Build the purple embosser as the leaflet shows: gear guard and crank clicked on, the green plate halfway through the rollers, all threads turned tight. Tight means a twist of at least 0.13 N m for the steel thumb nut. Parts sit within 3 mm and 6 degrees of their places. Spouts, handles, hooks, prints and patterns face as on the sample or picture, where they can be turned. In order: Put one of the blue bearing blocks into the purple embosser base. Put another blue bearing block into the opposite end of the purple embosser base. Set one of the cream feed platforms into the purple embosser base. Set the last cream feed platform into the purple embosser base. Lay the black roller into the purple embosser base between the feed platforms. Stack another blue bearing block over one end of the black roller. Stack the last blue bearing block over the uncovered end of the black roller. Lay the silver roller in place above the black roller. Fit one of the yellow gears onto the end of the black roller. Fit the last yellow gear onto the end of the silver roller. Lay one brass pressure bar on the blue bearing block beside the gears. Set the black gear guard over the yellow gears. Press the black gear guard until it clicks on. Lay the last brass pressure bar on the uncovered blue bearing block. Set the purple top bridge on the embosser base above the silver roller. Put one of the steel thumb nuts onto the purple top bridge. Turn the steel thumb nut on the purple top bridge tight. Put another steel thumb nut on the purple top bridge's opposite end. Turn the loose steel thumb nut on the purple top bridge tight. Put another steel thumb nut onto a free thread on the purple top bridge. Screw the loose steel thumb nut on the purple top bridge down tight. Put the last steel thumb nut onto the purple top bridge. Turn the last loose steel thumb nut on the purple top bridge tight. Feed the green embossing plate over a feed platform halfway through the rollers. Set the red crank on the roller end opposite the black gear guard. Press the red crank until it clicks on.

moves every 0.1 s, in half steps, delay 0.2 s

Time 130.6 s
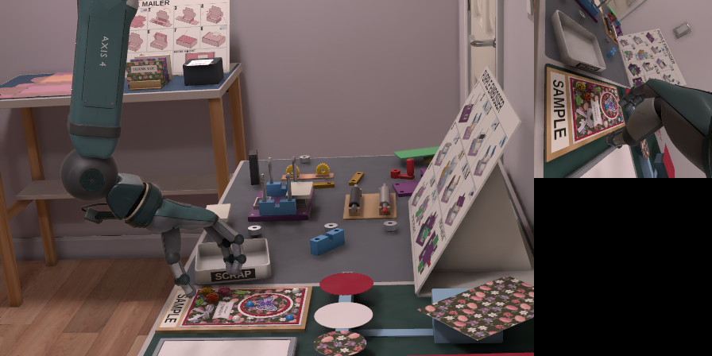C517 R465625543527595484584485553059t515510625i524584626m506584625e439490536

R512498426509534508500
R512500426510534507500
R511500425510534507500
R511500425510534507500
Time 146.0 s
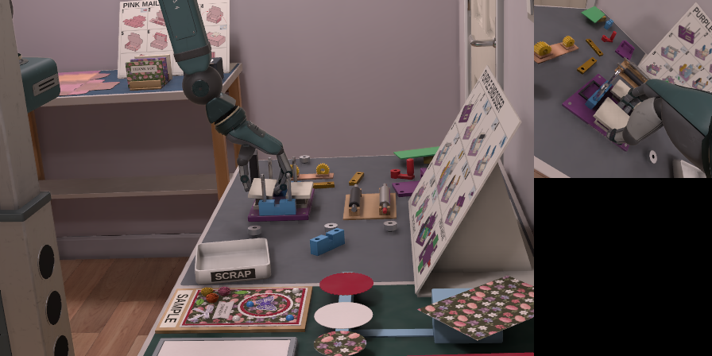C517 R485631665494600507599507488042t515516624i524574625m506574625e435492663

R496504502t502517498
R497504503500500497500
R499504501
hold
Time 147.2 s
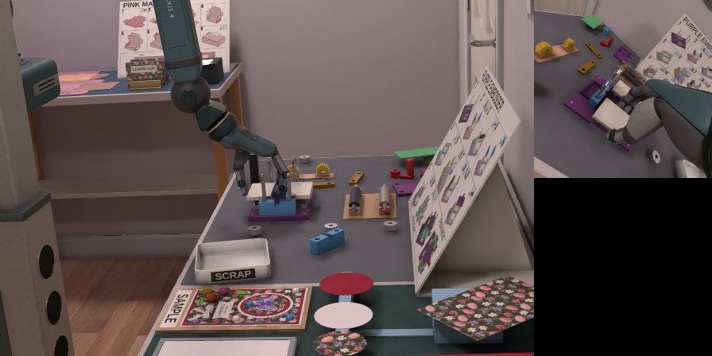C517 R484632666502600507599499488047t516514625i524576625m507576625e436494663

Rt499500500
R500496500
R500484500
R500466500
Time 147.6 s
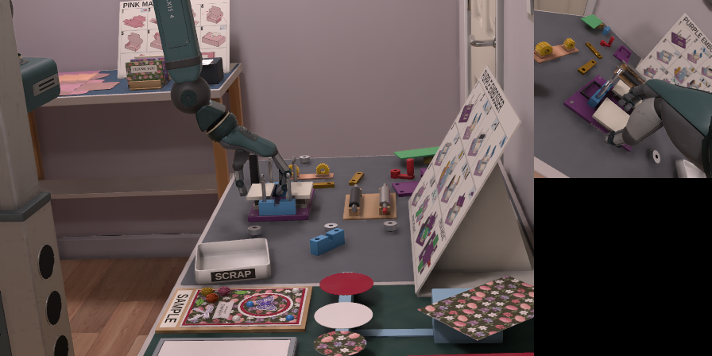C517 R484632666502600507599498488057t516510625i524582625m507582625e436494663

R500440500
R500420500t500506500i500494500m500494500
R499426499t500512500i500488500m500488500
R503444497
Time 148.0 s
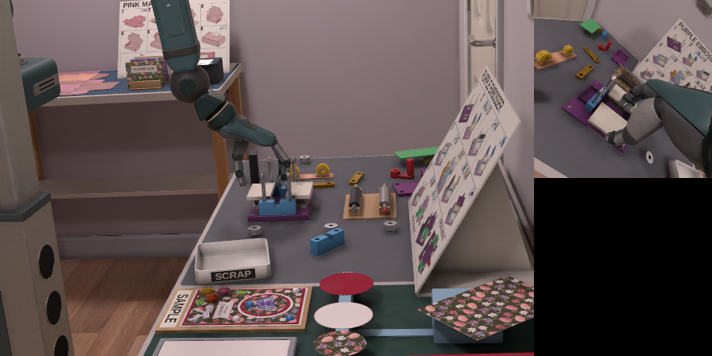C517 R484625666502600507599498488056t515511625i524582625m507582625e432487663

R515468487499500501500t501509498i499496499m500496499
R529486472497502500500t500503500i500498500m500498500
R547496453494502500500t501509498i499495499m500495499
R561500436492502500500t500499500i500498500m500499500
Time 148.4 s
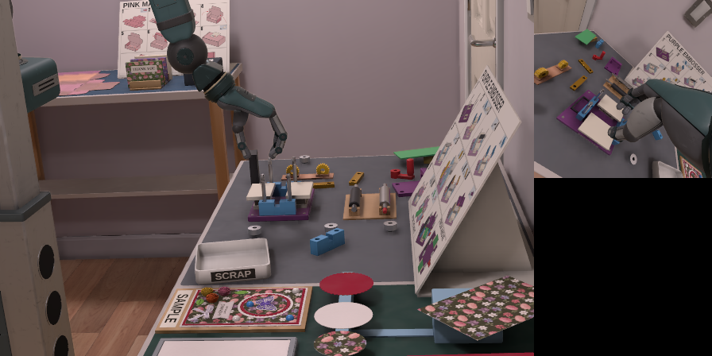C517 R485612665502600506599499487034t515522625i524572625m507571625e425478663

R569500427492502500500t500508498i500496499m500496499
R572500425492502500500t499496501i501502501m500502501
R573498423490502499500
R573500423490500499500i500502501
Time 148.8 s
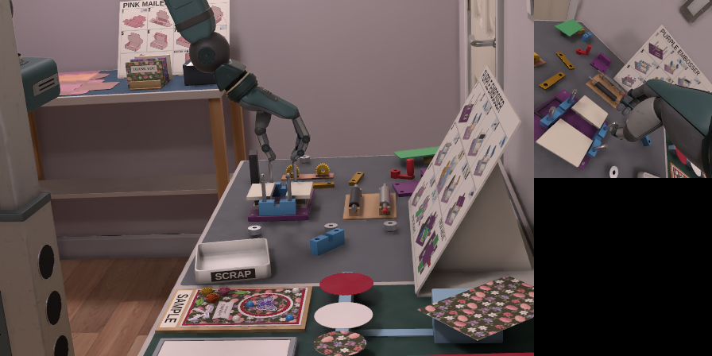C517 R497612652502600501599498486027t516526624i523569625m507569625e427481657

R570500426490500499500m500501500
R566502430492500500500
R552512442493500499500
R537528458494498500500
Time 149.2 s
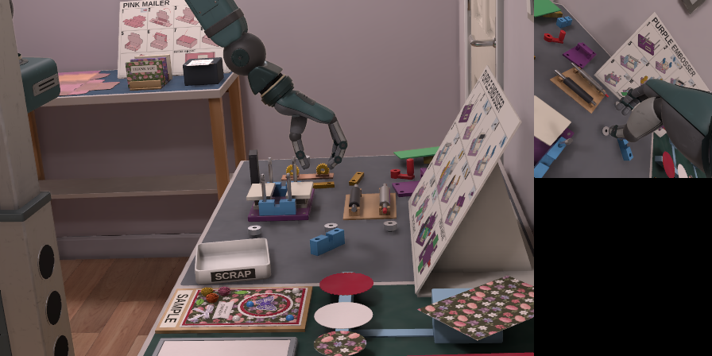C517 R513612636502600494599498486032t515523625i524570626m507571626e432489650

R521550478496498499500
R510564490499500499500
R501558496
R499540499
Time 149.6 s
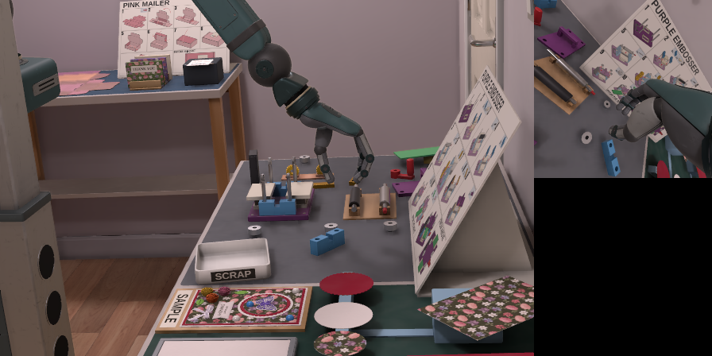C517 R522618627501600491599498487032t515523625i524570626m507571625e436499646

R500520500
hold
hold
hold
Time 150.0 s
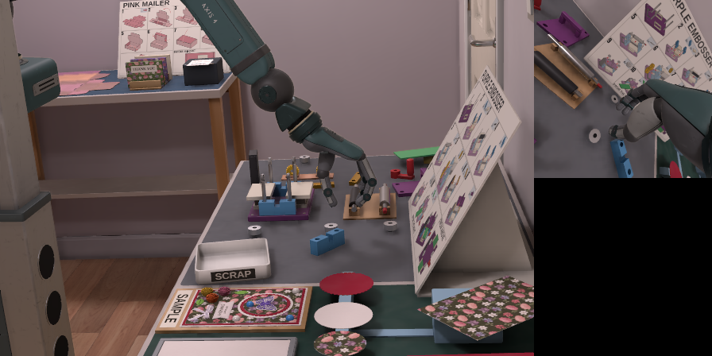C517 R522627626501600490599497486032t515523625i524570626m507571625e439507645

B504500500
B515500500
B531500500
R500500506 B545500500
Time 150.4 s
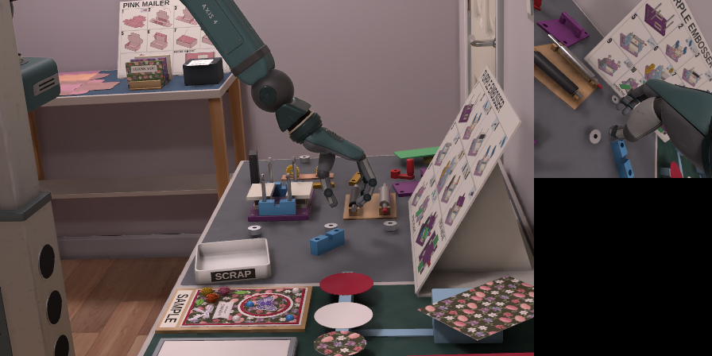C517 R522627627502600491599497486032t515523625i524570626m507571625e439506646

B553500500
B554500500
B549500500
B539500500
